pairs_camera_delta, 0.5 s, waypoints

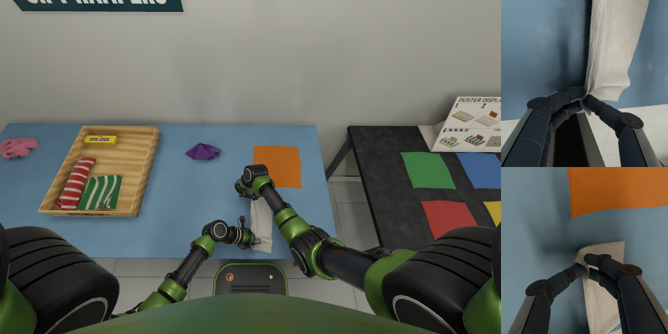R 6 142 1006, 24 48 84, 97 -11 -22, 0, tips 0 -6 143, 12 8 145, -12 8 145. L 1 328 900, 25 49 84, 97 -11 -22, 0, tips 0 6 143, 12 -8 145, -12 -8 145. Base. Head 0 60. Camera 989, 0 -49 -87

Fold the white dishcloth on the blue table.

R: position x=-32 y=+7 z=+15 rotation rx=-0.3 ry=+4.4 rz=-2.5 thumb thumb_x=+0 thumb_y=+5 thumb_z=-2 index index_x=+0 index_y=-5 index_z=-2 middle middle_x=+0 middle_y=-4 middle_z=-2 | L: position x=-32 y=+8 z=+15 rotation rx=-0.1 ry=+4.3 rz=-2.5 thumb thumb_x=+0 thumb_y=-5 thumb_z=-2 index index_x=+0 index_y=+4 index_z=-2 middle middle_x=+0 middle_y=+4 middle_z=-1 | base forward=+0 left=+0 turn_left=+0.0 | head pan=-0.1 tilt=+0.0
